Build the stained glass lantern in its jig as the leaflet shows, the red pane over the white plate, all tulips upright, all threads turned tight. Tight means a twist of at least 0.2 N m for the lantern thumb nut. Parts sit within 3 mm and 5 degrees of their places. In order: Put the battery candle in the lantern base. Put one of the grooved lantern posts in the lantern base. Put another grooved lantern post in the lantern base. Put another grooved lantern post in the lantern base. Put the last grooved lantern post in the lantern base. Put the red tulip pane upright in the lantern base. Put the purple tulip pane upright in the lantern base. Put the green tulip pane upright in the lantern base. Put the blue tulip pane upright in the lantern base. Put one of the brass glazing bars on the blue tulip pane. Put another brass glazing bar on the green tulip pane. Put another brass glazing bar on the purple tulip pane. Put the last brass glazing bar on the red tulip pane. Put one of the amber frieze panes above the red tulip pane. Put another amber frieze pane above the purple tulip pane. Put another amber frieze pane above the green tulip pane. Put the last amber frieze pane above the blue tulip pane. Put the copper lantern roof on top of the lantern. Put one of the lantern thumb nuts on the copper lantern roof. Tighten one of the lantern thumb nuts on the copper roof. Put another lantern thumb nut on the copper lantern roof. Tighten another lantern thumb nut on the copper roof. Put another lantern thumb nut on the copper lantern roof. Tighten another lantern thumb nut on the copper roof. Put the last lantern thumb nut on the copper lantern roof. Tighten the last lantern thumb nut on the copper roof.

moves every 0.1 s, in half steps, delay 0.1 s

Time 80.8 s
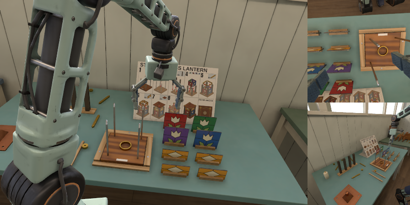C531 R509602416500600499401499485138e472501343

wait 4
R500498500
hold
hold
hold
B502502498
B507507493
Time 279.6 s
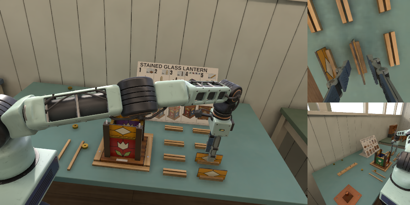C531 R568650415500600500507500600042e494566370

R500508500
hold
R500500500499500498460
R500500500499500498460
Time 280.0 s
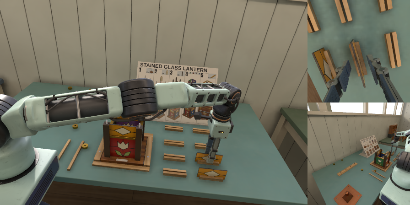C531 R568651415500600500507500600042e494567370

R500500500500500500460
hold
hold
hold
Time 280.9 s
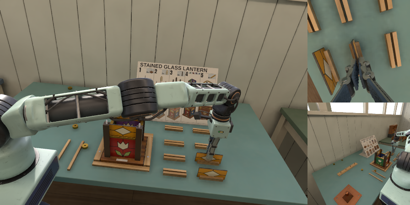C531 R568651415500600500507500600003e494567370

R496450501500498500500
R485438501500492500500e488454496
R471434502499486503500e481446488
R455434505499478503500
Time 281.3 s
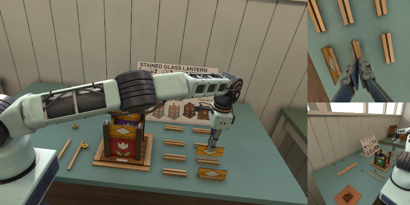C531 R567640415501600500504500600003e493560369

R443440507501472502500
R435444508501468502500
R429446510501464502500
R425446511501462502500
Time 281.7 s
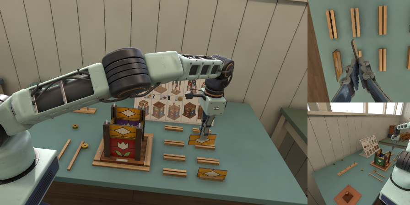C531 R555627417501600500484500599003e487546362

R427448508501464502500
R427448508499464503500
R427448510499464503500
R425446511501462502500
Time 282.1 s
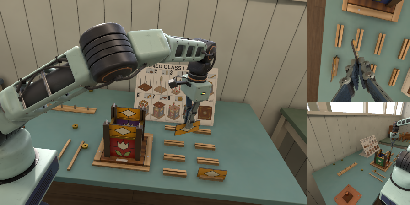C531 R539616419501600500457500590003e479534355

R427448508501462502500
R427450510501464502500
R425450511499464504500
R427458510499464504500
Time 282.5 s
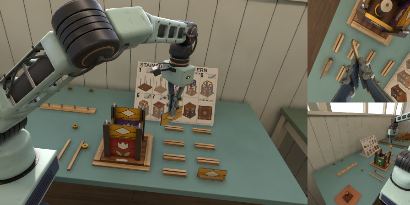C531 R522604421501600500433501575003e471524350

R429468510501464502500
R427478510501462502500
R425486511501464502500
R427496510501464502500
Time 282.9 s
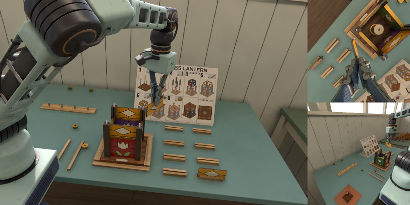C531 R506597423500600500415500553003e464519346

R429504508501464502500
R427508508501464502500
R429508510501466502500
R439508508501470502500
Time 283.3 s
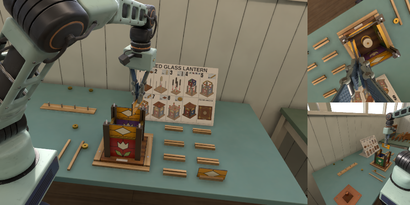C531 R490597425500600500404500528003e460516343

R451508506501474502500
R465506504501482502500
R478502503498490501500
hold
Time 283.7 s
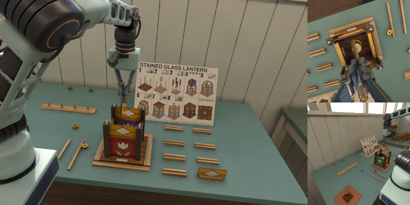C531 R479599426500600501400500508003e459516341

R496500501500498500500
hold
hold
R492502501
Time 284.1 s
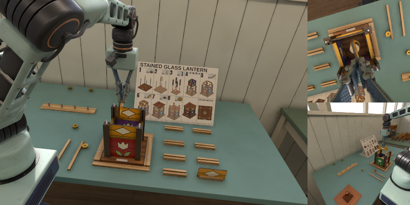C531 R477599426500600500400500506003e458516342

R479502501
R461504498e492494494
R453508499e490494495
R460514499e491494499
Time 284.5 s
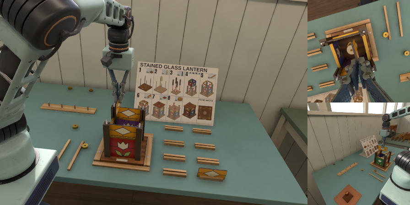C531 R473600426500600500400500506003e457515341

R473518501e496498501
R487522500e501500502
R496522499e505502502
R498516501e505502502
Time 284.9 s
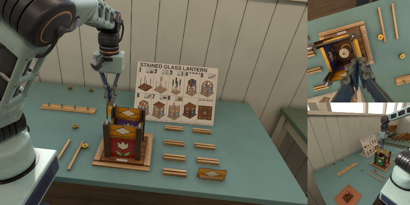C531 R467604426500600500400500506003e456514341

R500510500e503502501
R502506499e500502500
hold
R500500500
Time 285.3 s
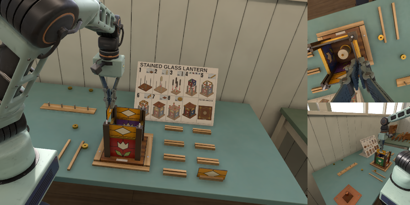C531 R466606426500600500400500506003e457514342

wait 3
R500502500
R500504500499502498500
R500506500
R500506500500500500500
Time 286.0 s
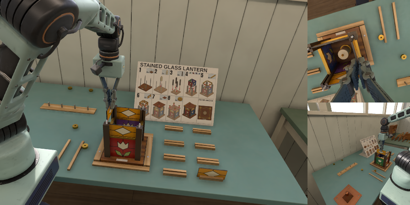C531 R466607426500600500400500507003e456514342

hold
hold
hold
R500510500
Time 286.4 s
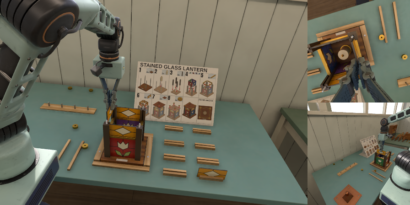C531 R467608426500600500400500507003e456514342

R500524500
R498538501
R500546500e518510509
R500540500
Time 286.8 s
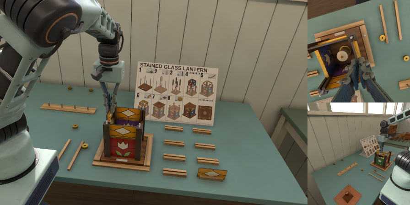C531 R466613426500600500400500507003e458514344

R500530500
R500518500
R500508500
hold
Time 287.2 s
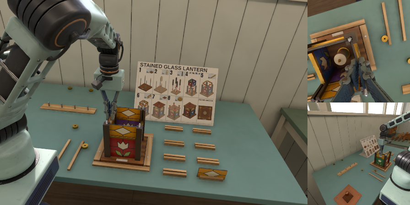C531 R466620426500600500400500507003e460516345

R502504499
hold
hold
R500504500500498500516
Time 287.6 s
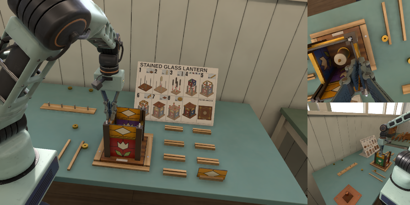C531 R466620426500600500400500507003e460516346

hold
hold
hold
hold
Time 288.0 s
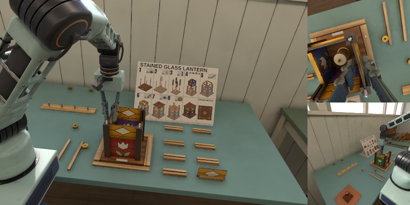C531 R466620426500600500400500506022e461516346

hold
R500490500
R500478500
R502464499
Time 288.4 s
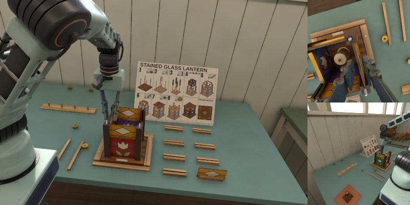C531 R466619426500600500400500506022e460516345

R504450499500502500500
R513444495500506500500
R525446492500512500520
R542458488500520500500e493498486
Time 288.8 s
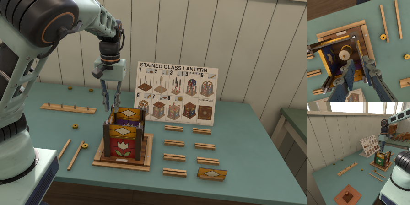C531 R468608426500600500400500509022e457514342

R559472482498526501500
R574488476498532501500
R580498475500536500500
R582500474500538500500
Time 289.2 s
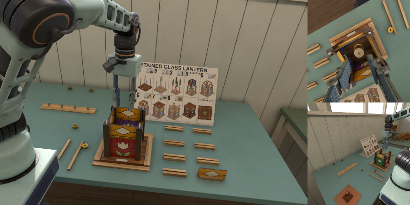C531 R482603421500600500405500530042e455514340

R582500474499538498500
R584500473499538498500e515512501
R582502474499536498500
R584510473499536498500
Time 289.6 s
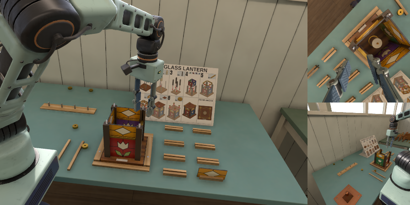C531 R500603416499600500417499556042e458516340

R584518473499538498500
R582528474499538498500
R582538474499536498500
R583548476499536498500
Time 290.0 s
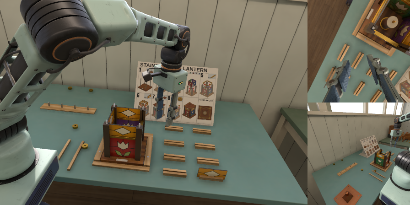C531 R519607410499600500437500577042e465520342

R584556473501538497500
R582558474501538497500
R582556474499536498500
R581556476499536498500
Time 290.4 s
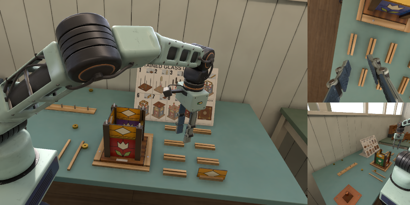C531 R537619404499600500461499592042e474530344

R581558476499536498500
R582556474499536498500
R581554476499536496500
R569548480501532496500
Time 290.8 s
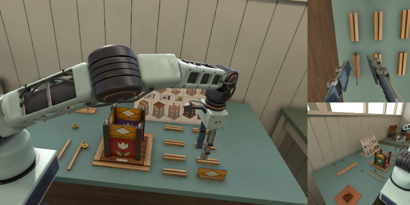C531 R555632398499600500489500599042e484543349

R555540483501526497500
R540528488499518498500
R525516493499510498500
R510506499
